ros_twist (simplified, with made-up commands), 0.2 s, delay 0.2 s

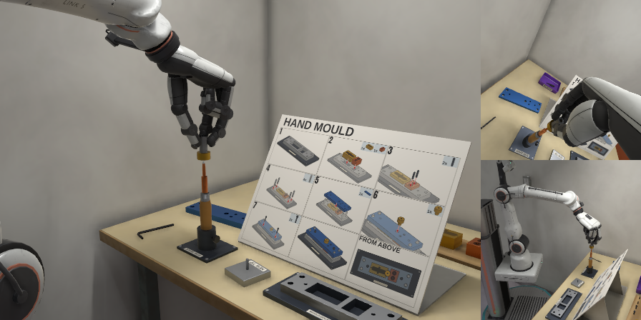R 555 -59 248, 6 -2 -100, 88 -47 6, 5, tips 21 52 176, 34 77 178, 8 80 178, -15 61 80, -31 59 72. Base. Camera -320 -501 466, 89 37 -26, 37 -93 -2

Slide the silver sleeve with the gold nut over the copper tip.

twist: {linear: {x: 0.007, y: 0.002, z: -0.067}, angular: {x: 0.00, y: 0.00, z: 0.00}}
gripper: {position: 0.000}
thumb: {thumb_x: 0.000, thumb_y: 0.000, thumb_z: 0.000}
index: {index_x: 0.000, index_y: 0.000, index_z: 0.000}
middle: {middle_x: 0.000, middle_y: 0.000, middle_z: 0.000}
ring: {ring_x: 0.000, ring_y: 0.000, ring_z: 0.000}
little: {little_x: 0.000, little_y: 0.000, little_z: 0.000}
cmd_vel: {linear: {x: 0.000, y: 0.000}, angular: {z: 0.00}}
